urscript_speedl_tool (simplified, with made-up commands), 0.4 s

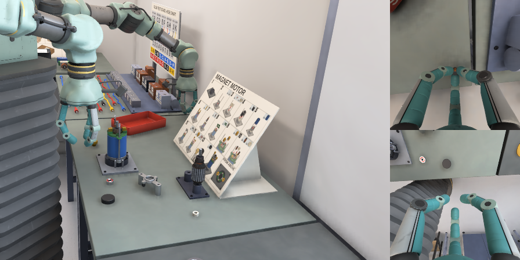R -236 377 884, 0 100 0, -22 0 -98, 25, tips 0 -21 146, 18 10 147, -18 10 147. L 5 539 1654, 5 100 1, -66 3 75, 6, tips 0 12 147, 10 -6 147, -8 -5 146. Base. Camera 1378, 3 36 93, 100 -8 0

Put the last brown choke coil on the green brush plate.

right: speedl(in_tool([0.000, 0.000, 0.000, 0.00, 0.00, 0.00]), a=5)
right: rq_move(210)
right: set_thumb([0.000, 0.000, 0.000])
right: set_index([0.000, 0.000, 0.000])
right: set_middle([0.000, 0.000, 0.000])
left: speedl(in_tool([0.082, -0.049, -0.107, -0.06, 0.01, 0.71]), a=5)
left: rq_move(255)
left: set_thumb([0.000, 0.000, 0.000])
left: set_index([0.000, 0.000, 0.000])
left: set_middle([0.000, -0.003, 0.000])
set_base([0.000, 0.000, 0.000])
